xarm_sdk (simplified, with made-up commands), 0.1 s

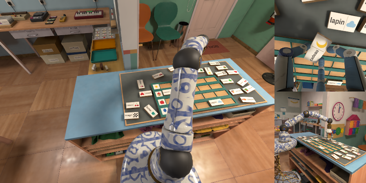R 555 -314 74, 0 1 -100, -37 -93 -1, 43, tips 0 -37 147, 20 16 144, -20 16 144. Base. Camera 14 137 664, 61 -11 -79, -18 -98 0
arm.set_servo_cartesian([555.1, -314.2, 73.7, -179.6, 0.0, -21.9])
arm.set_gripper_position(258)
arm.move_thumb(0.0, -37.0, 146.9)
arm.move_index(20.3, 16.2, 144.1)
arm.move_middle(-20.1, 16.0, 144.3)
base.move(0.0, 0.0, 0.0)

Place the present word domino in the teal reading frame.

arm.set_servo_cartesian([545.4, -321.2, 73.5, -179.6, -0.1, -39.9])
arm.set_gripper_position(170)
arm.move_thumb(0.0, -23.4, 143.3)
arm.move_index(16.0, 9.6, 141.5)
arm.move_middle(-15.5, 8.7, 141.5)
base.move(-0.2, -0.2, 0.0)
